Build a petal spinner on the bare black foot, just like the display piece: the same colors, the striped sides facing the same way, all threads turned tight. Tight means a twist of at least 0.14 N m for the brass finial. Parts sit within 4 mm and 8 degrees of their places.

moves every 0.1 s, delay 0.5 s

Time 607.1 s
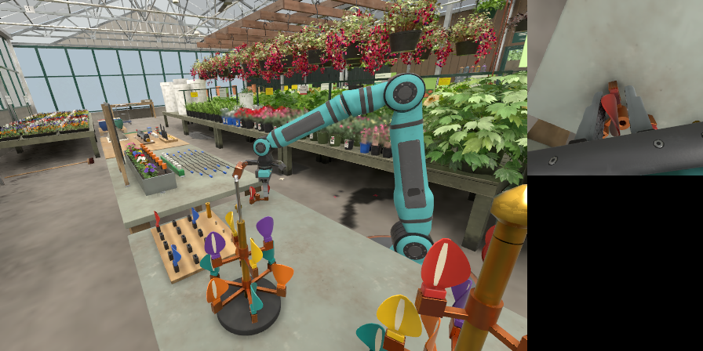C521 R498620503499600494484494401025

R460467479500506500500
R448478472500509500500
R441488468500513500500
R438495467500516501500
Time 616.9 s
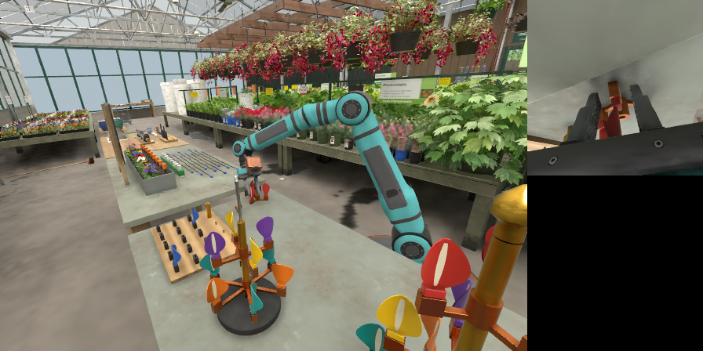C521 R483623515521584450593499538038

hold
R501499500
R501495500
R501487499
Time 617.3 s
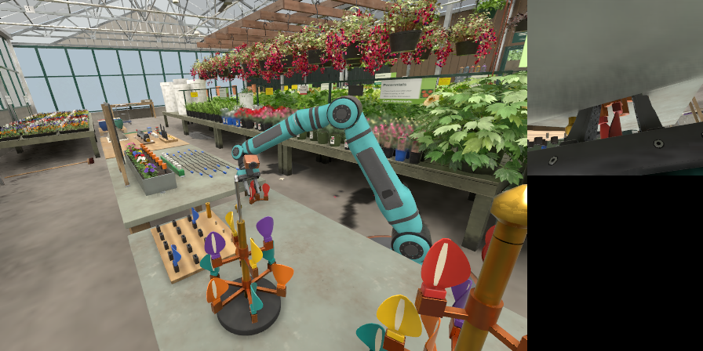C521 R483624515525574438593500537034

R501476493
R501467484
R500463473
R499462465
R499464459
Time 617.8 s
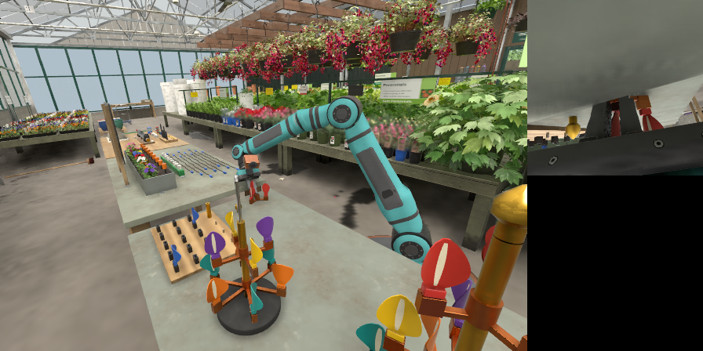C521 R483624515525574438593500537011

R499467456
R499468454
R499468454
R498468454
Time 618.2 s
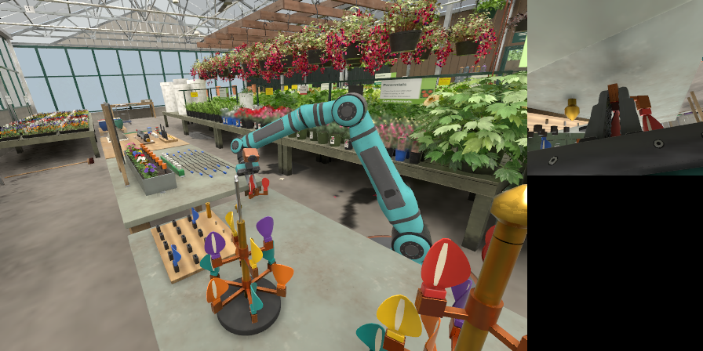C521 R483613510525575438593500537011

R498469454499499500500
R499469454
R499469454
R499468454
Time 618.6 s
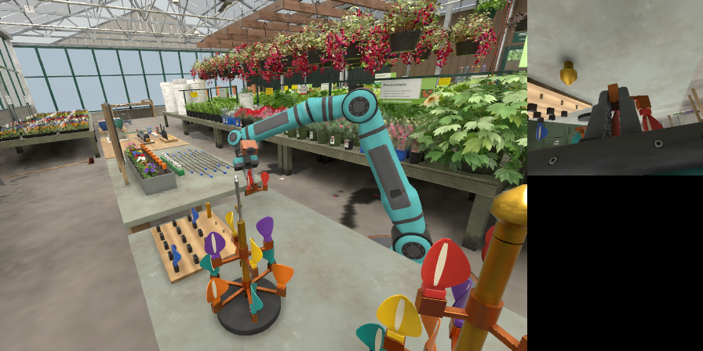C521 R482601493525575438593500537011

R499469454
R499469454
R499469454
R498469454499499500500
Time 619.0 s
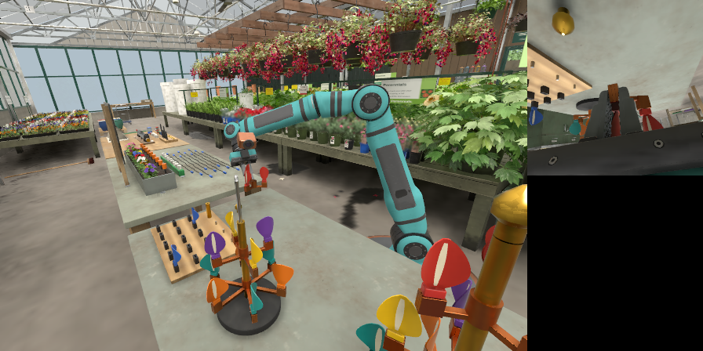C521 R482590475526575439592500538011

R499469454
R499469454
R499469454
R499469454
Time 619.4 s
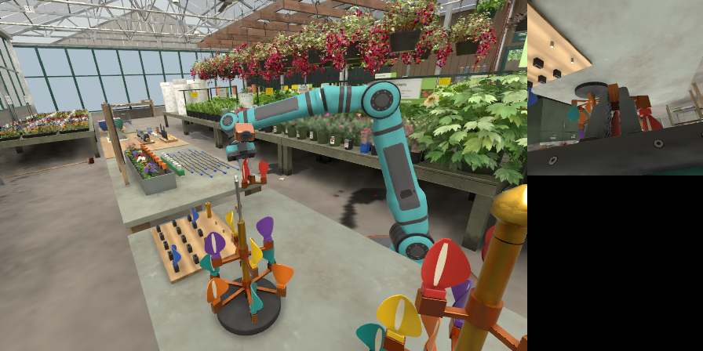C521 R482578458526575439592500538011

R499469454
R499469454499499501500
R498469454
R498469454
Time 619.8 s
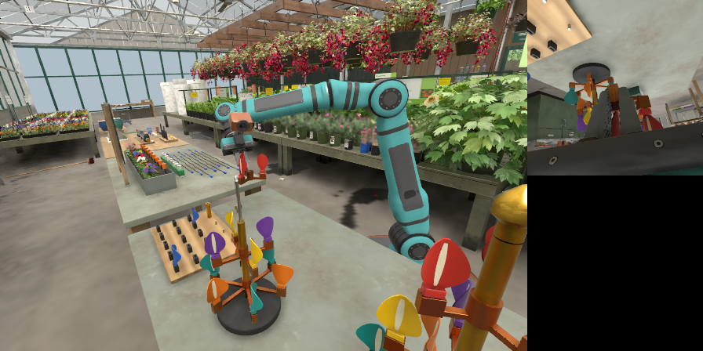C521 R482567440526575439592499539011

R499469454
R499469454
R499469454499500500500
R499469453
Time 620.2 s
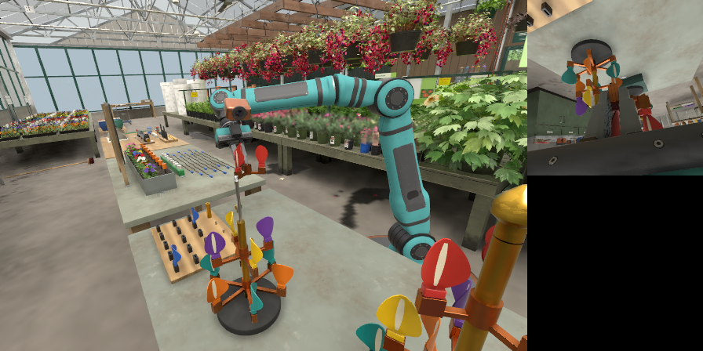C521 R481556422526575439592500540011

R499470453
R499472452499499500500
R499476452
R499482455
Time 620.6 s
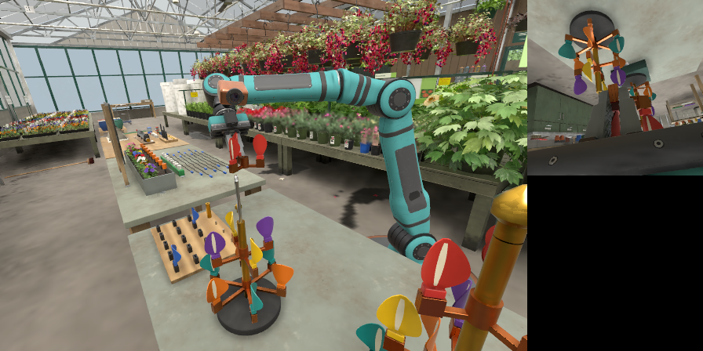C521 R481544404527575439592500540011

R500490462
R500500472
R500509483
R501510492
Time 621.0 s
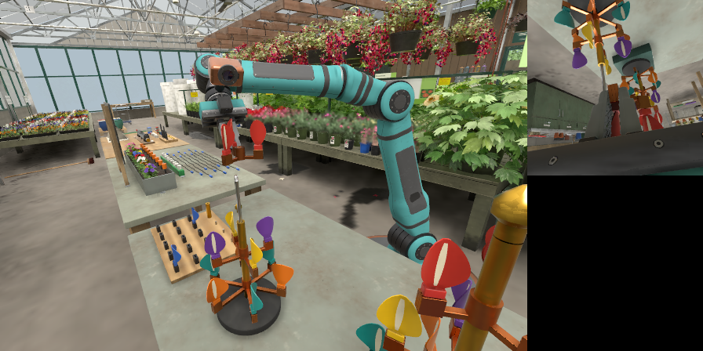C521 R481534386527575439591500541011

R502506498
hold
hold
hold
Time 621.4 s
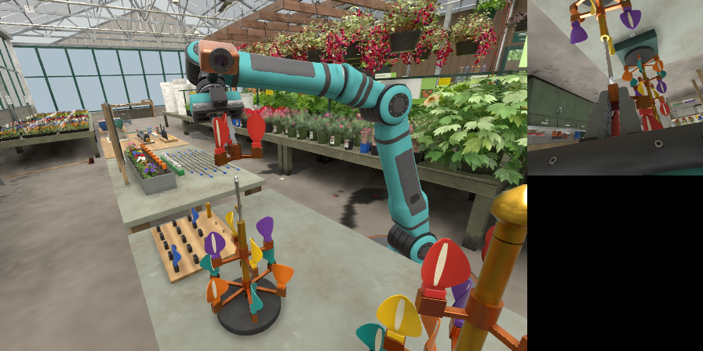C521 R480530371527575439591500541011

R500504500
R500509501
R500512501
R501511501
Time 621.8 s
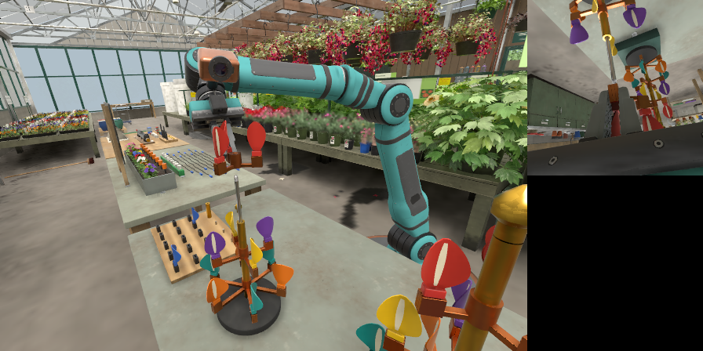C521 R481533369527574439591500541011

R501510500
R501510500
R501506500
R502502500
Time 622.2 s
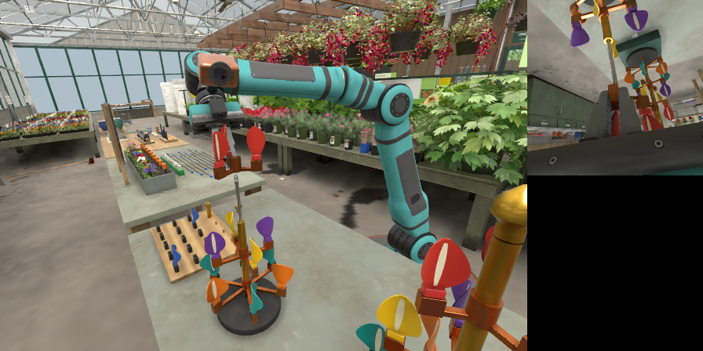C521 R480536369527574439591500541011

hold
hold
hold
R501508501
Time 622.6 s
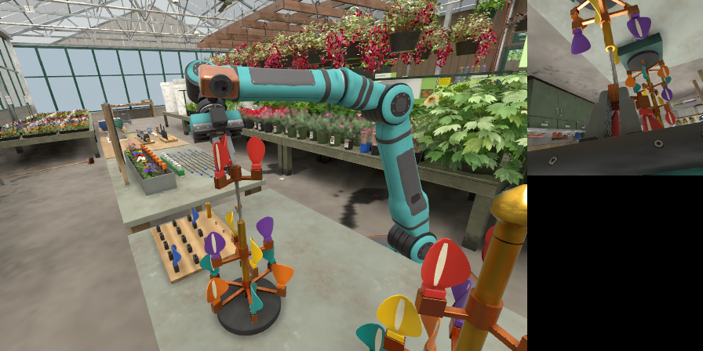C521 R480540369527574439591500541011

R501519501
R501533500
R502539500
R502539500
R502533501
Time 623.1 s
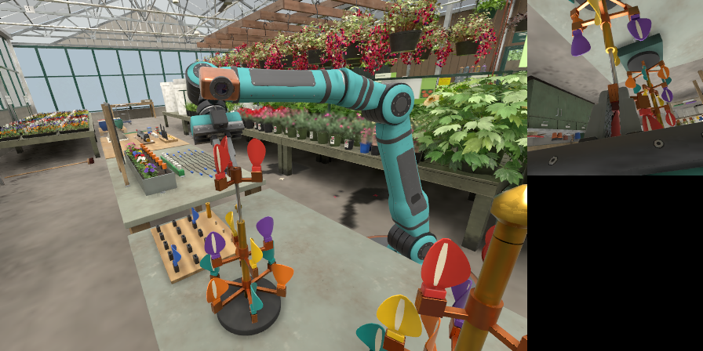C521 R480541369527574439591500541011

R501524501
R501516500
R501508500
hold
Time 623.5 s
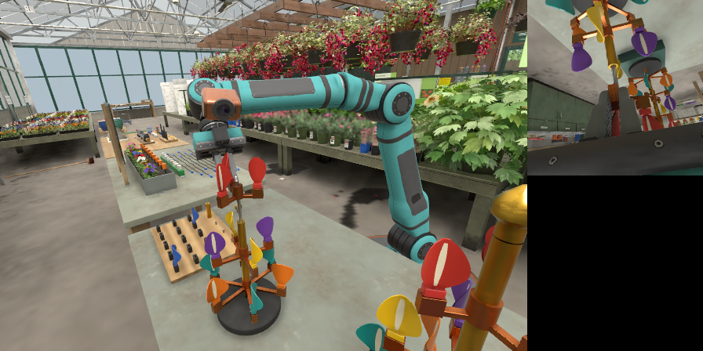C521 R480552369527574439591500541011

hold
hold
R502499500500500500523
hold
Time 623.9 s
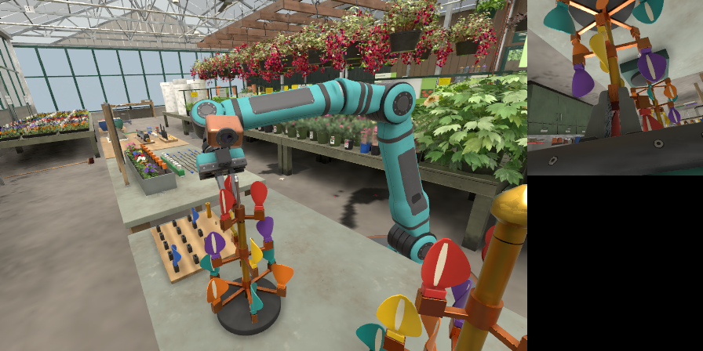C521 R480563369527574439591500541011

hold
hold
R500494504
R497485511
R494475519
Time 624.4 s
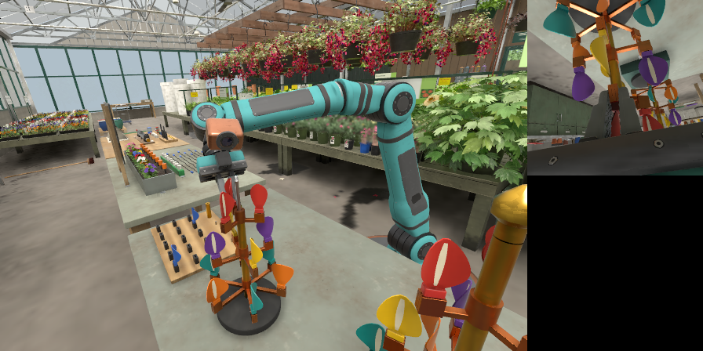C521 R480564369527574439591500541019

R491466525501500501500
R491468526502500501500
R491479526504500502500
R489499533509499504500
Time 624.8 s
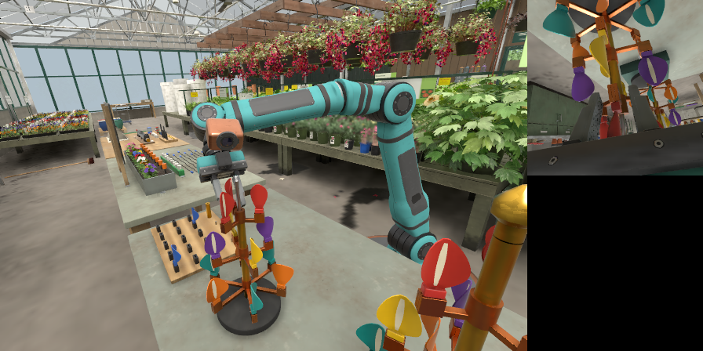C521 R480564369527574439591500541034

R485518544516498507500
R481531555523497510500
R479535559528496512500
R479535560531496514500
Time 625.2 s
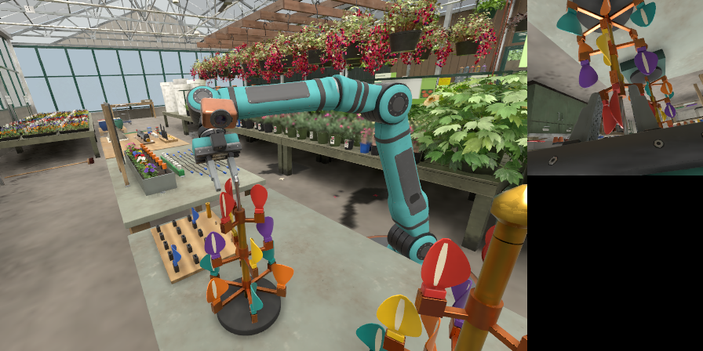C521 R476553377527575440591500541034

R479534560532496515500
R478533560532496515500
R478532560532496516500
R477531560532496517500
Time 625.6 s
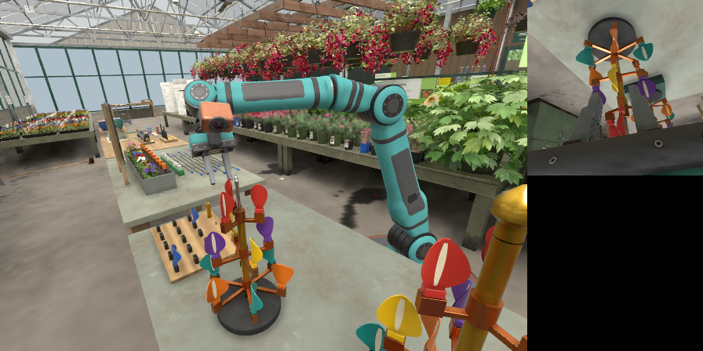C521 R469558393521587455590501543034

R478530559532496517500
R477530559531496517500
R476530560530495517500
R477530560526496515500
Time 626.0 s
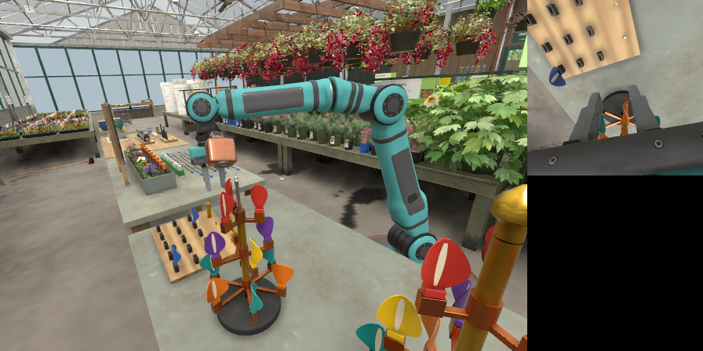C521 R460572415504600492588500548034

R478531558520497512500
R481529551513498508500
R486524540507498505500
R492515525
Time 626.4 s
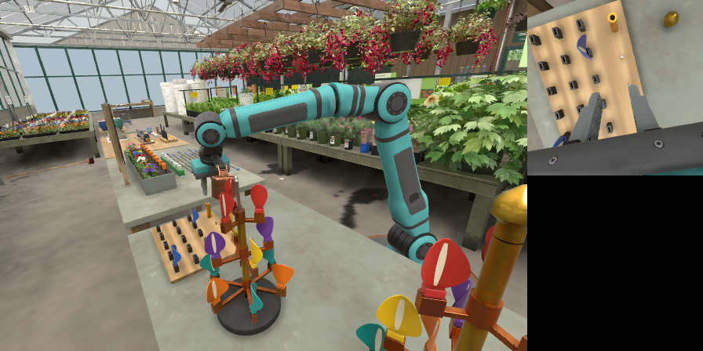C521 R450584437481593531586500552034

R497506512
hold
hold
hold
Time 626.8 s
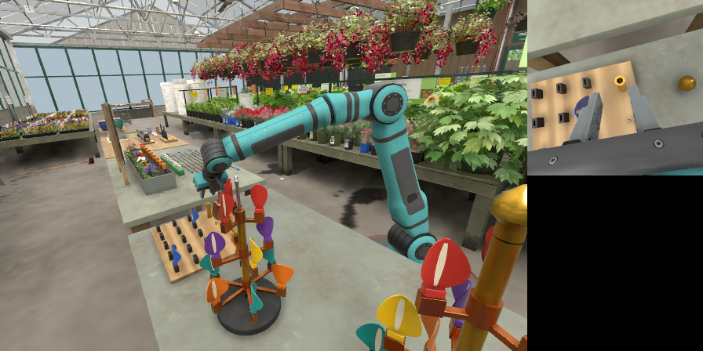C521 R440596459465577553583500555034

R501505500
R501511500
R501517500
R502517500
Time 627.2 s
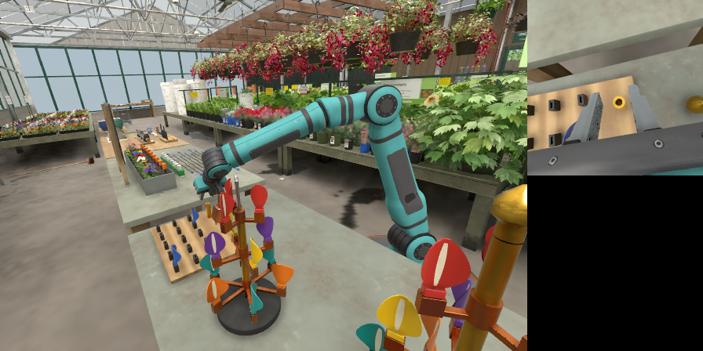C521 R437601465463575554583500556034

R502515500
R502511500
hold
R501501500500500500466
hold
